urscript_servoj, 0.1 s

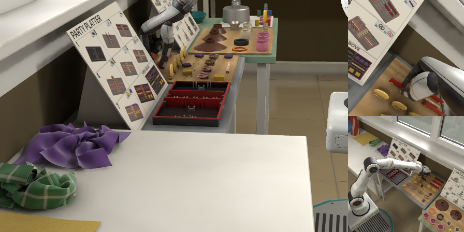R joints 17 27 92 21 34 -55, 741 -134 771, 1 0 -100, 99 12 1, 0, tips 22 54 177, 23 80 178, 9 62 105, -14 57 93, -30 55 85. Torso joints 307. Base. Camera 168 1582 1266, 27 -89 -35, -96 -28 -4
servoj([0.3001, 0.4688, 1.6062, 0.3712, 0.5906, -0.9553])
rq_move(255)
set_thumb([0.022, 0.054, 0.177])
set_index([0.023, 0.080, 0.178])
set_middle([0.009, 0.062, 0.105])
set_ring([-0.014, 0.057, 0.093])
set_little([-0.030, 0.055, 0.085])
set_torso([0.307])
set_base([0.000, 0.000, 0.0000])

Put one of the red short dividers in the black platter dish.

servoj([0.2996, 0.4676, 1.6054, 0.3686, 0.5925, -0.9530])
set_thumb([0.022, 0.058, 0.177])
set_index([0.023, 0.076, 0.178])
set_ring([-0.014, 0.058, 0.093])
set_little([-0.030, 0.055, 0.084])
